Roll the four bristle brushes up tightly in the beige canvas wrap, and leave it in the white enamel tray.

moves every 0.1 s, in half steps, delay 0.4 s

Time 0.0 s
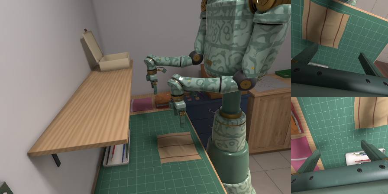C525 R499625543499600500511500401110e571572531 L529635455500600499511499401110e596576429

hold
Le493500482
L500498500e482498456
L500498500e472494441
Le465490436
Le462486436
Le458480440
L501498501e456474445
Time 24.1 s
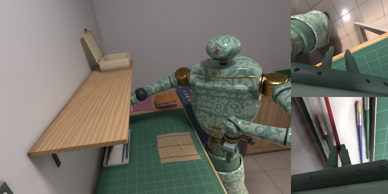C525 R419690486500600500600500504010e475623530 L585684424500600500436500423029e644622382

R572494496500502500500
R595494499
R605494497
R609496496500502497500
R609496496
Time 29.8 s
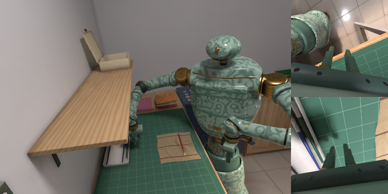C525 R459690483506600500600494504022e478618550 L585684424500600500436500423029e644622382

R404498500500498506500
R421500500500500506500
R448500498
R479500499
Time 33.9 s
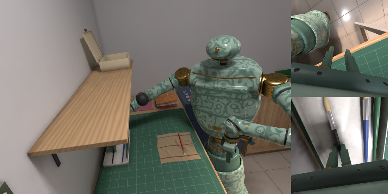C525 R419701482500600500600500505010e477628521 L585684424500600500436500423029e644622382

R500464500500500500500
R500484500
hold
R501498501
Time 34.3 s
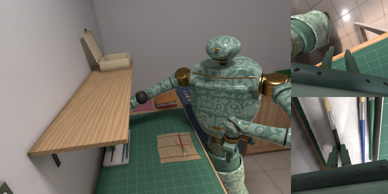C525 R419695483500600500600500505010e476626525 L585684424500600500436500423029e644622382

hold
hold
R534498500
R568496500
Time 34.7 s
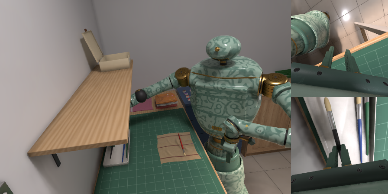C525 R419690482500600500600500505010e475624526 L585684424500600500436500423029e644622382

R589494502500502500500e503482576
R600494502
R606496502500502497500
R605496500
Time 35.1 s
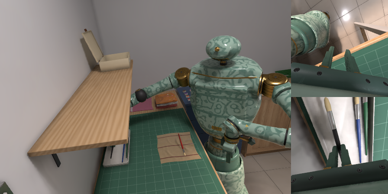C525 R422690482500600500600500505010e476624530 L585684424500600500436500423029e644622382

R606496499500502497500
R606498499500502497500
R605500500500502497500
R605500500500502497500
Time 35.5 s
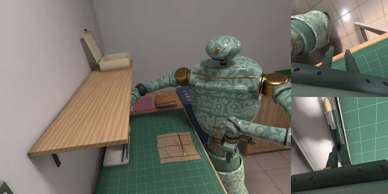C525 R442689483499600500600501503010e476620545 L585684424500600500436500423029e644622382

R607500500499502496500
R607502500500500494500
R606502499500500492500
R606502499500500492500
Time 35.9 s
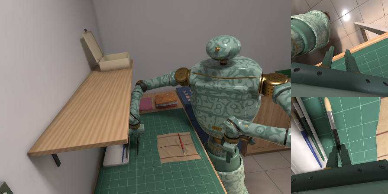C525 R465689482499600500600501502010e478617552 L585684424500600500436500423029e644622382

R606504502501500493500
R606506502500500494500
R605504500499500493500
R603504499500500492500
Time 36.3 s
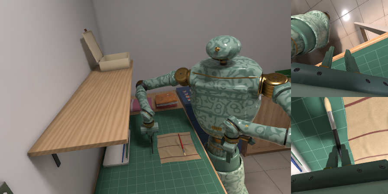C525 R488689482503600500600497501010e478618552 L585684424500600500436500423029e644622382

R588506500
R566504502500500497500
R537502500500500497500
R511500500
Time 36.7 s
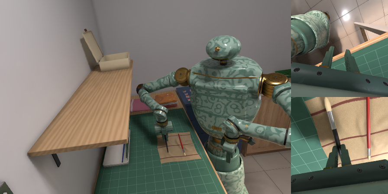C525 R511690482507600500600493501010e479624548 L585684424500600500436500423029e644622382

hold
hold
hold
R506524503
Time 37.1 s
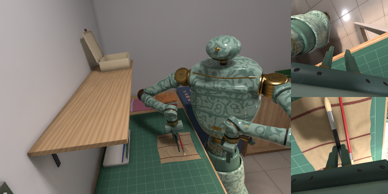C525 R526691482510600500600490501010e480631542 L586684424500600500436500423029e644622382

R508546503
R507548501
R504538501499500501500
R501522501
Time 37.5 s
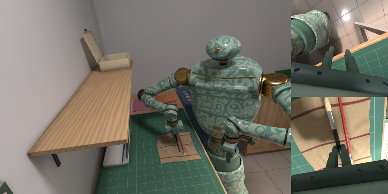C525 R526692482510599500599490500010e480631542 L585684424500600500436500423029e644622382

hold
hold
hold
R500500500500500500510
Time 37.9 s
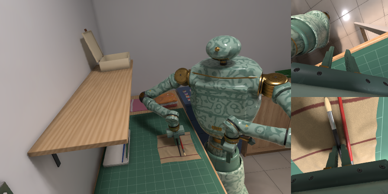C525 R527702483510600500600490501010e482636542 L585684424500600500436500423029e644622382

R500500500500500500505
hold
hold
R499480501
R493446501
